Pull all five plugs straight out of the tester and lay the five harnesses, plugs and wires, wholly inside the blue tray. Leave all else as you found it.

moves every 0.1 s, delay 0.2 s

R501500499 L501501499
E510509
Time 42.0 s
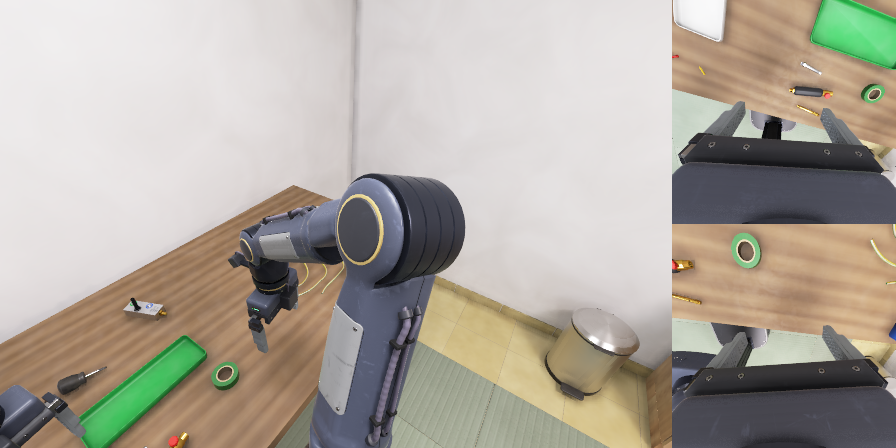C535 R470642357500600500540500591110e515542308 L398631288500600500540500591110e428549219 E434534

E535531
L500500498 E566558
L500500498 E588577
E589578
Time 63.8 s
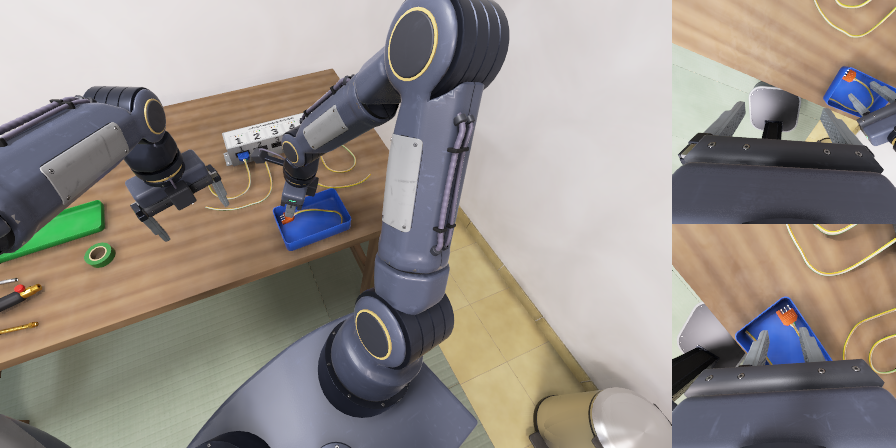C557 R473657365476597510516494598044e527543327 L434623331500600500576500565110e432541256 E460557

R500498537499519501500
R500500538499518501500
R501501539499518500500
R500501538499518500500
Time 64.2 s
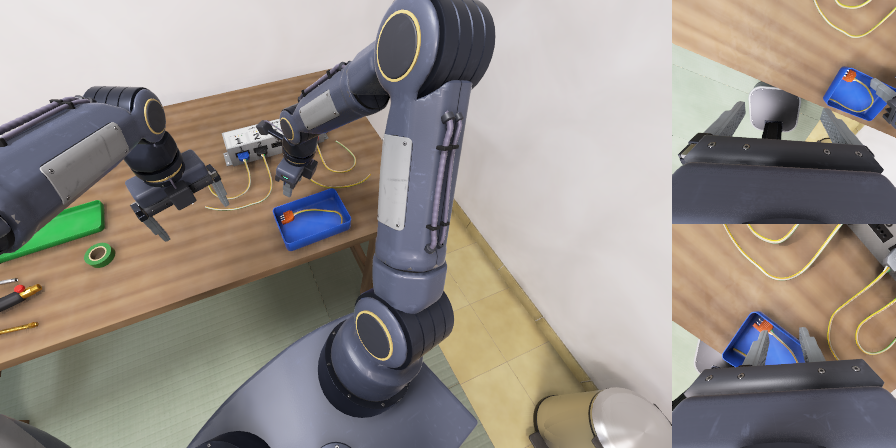C557 R473655379479597513543497590044e524544329 L434623331500600500576500565110e432541256 E460557

R500500539499518500500
R500500539499518500500
R501500540499519500500
R500500539499519500500
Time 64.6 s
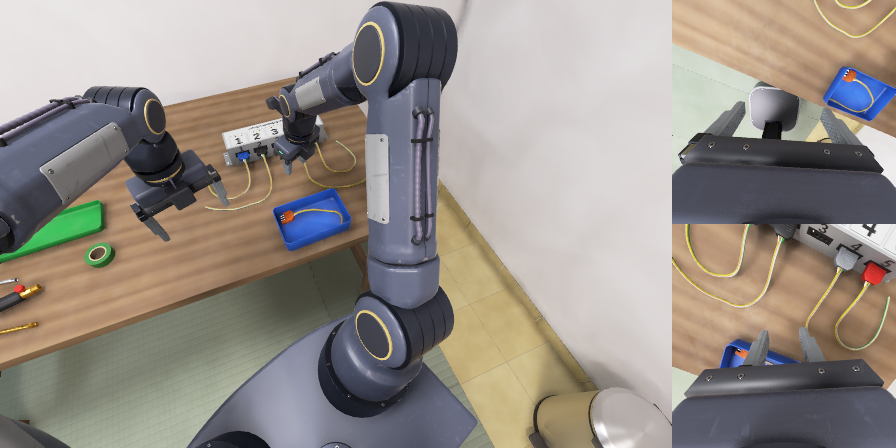C557 R473655396483597516566499575044e518550336 L434623331500600500576500565110e432541256 E460557

R500501539499518500500
R500503539500518500500
R499510538500516499500
R496518534500512499500
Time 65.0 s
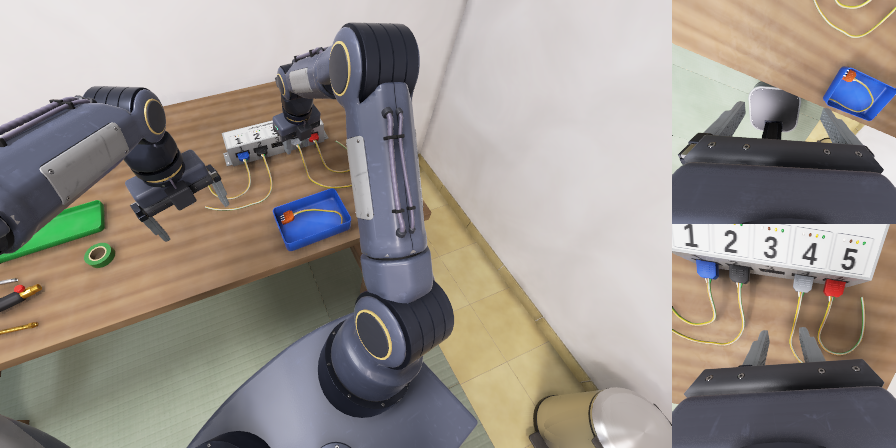C557 R473655414488598518584501554044e511558343 L435623331500600500576500565110e432541256 E460557

R495525525500506500500
R495528516
R496526508
R497522505
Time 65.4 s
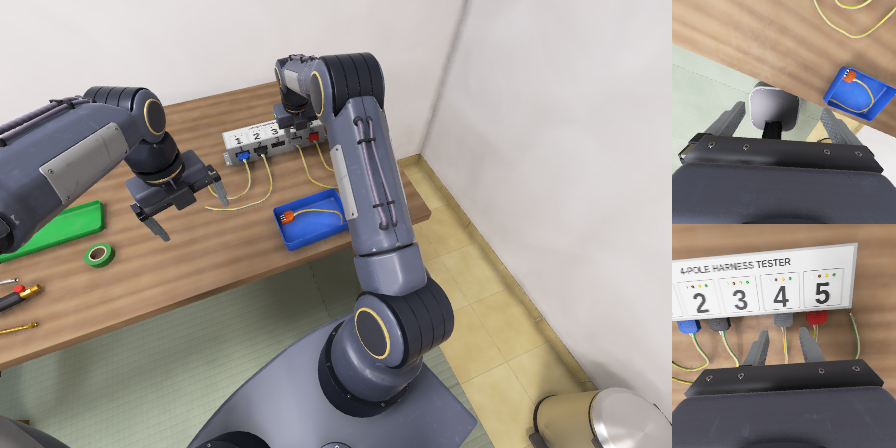C557 R472662429492598519593500538044e504572352 L435623331500600500576500565110e432541256 E460557

R498513504
R498505503
R499500502
hold
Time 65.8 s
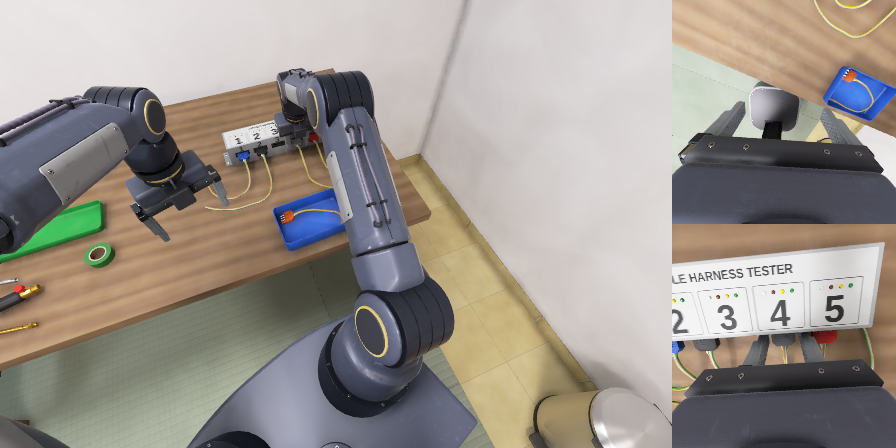C557 R470671432492598519593500538044e502580355 L435623331500600500576500565110e432541256 E460557

hold
R500500500501500500472
hold
hold
hold
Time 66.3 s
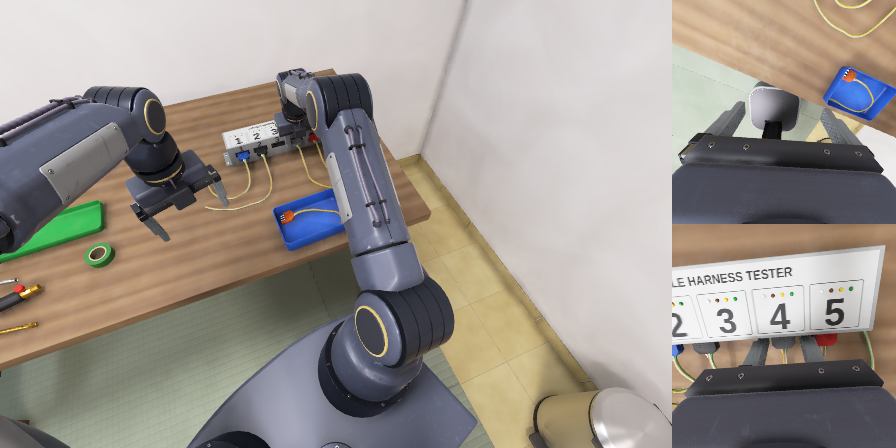C557 R470671433492598519593500537043e502581356 L435623331500600500576500565110e432541256 E460557

R500499500
hold
R504500491
R511500473
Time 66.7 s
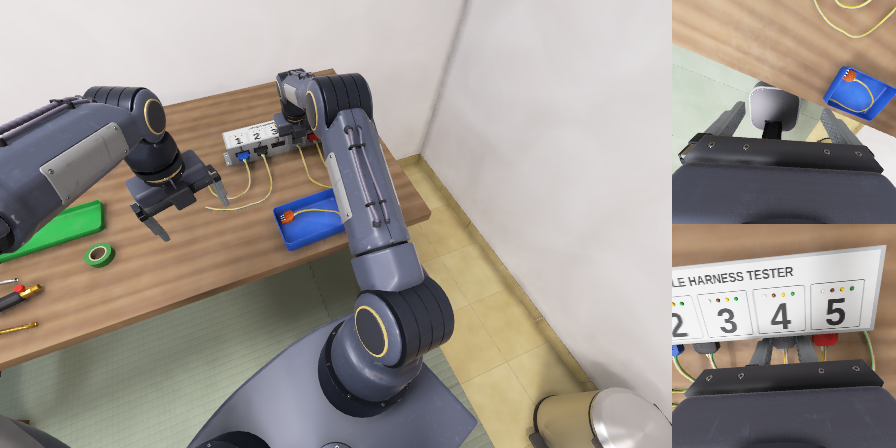C557 R470671433492598519593500537032e502581356 L435623331500600500576500565110e432541256 E460557

R516500460
R517501457
R509498477
R503501491
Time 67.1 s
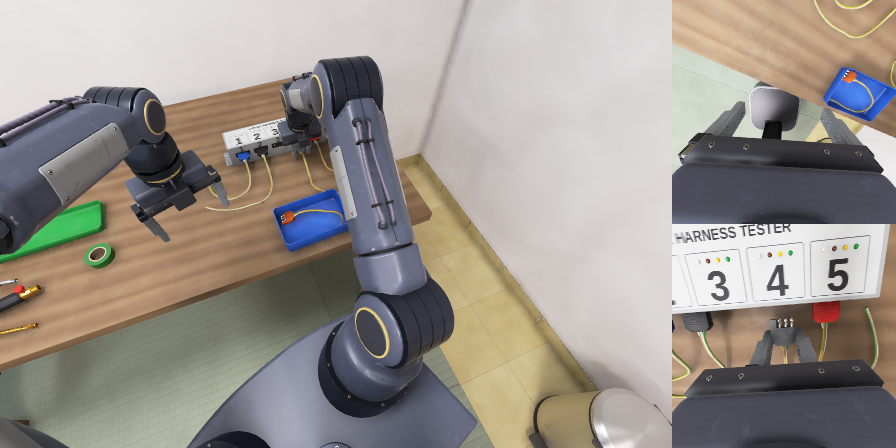C557 R475671422492598520593500538032e505569351 L435623330500600500576500565110e432541256 E460557

hold
R500500498
hold
R500492498501501500500
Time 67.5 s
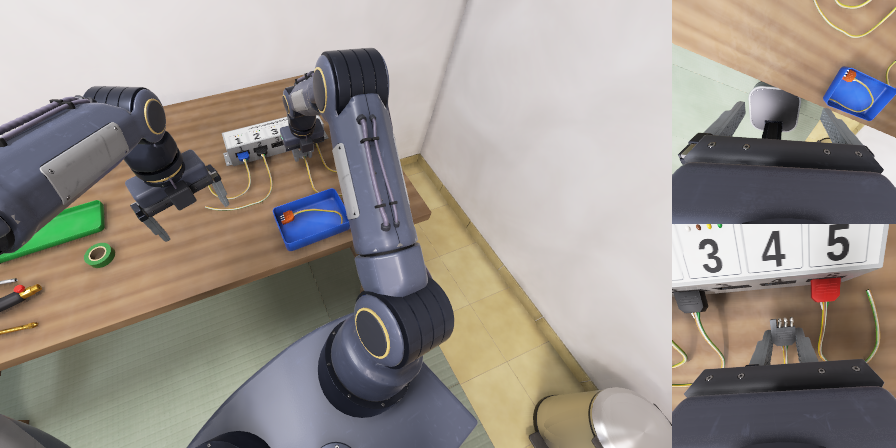C557 R476672419492598519593500538032e506568350 L435623331500600500576500565110e432541256 E460557

R500480498502503501500
R501466497503505502500
R501455496504506502500
R500450496504507502500
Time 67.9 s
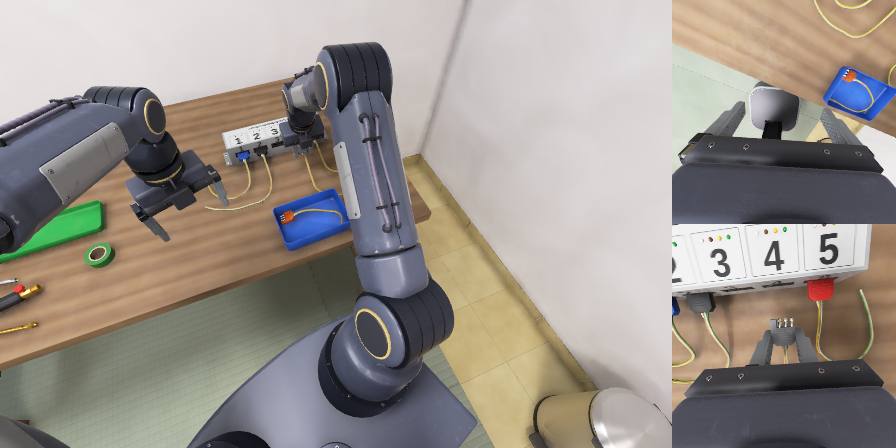C557 R476666419492597522594500535032e506565348 L435623331500600500576500565110e432541256 E460557

R500447496505508503500
R501447496505508503500
R501447496505507503500
R501448496504507503500
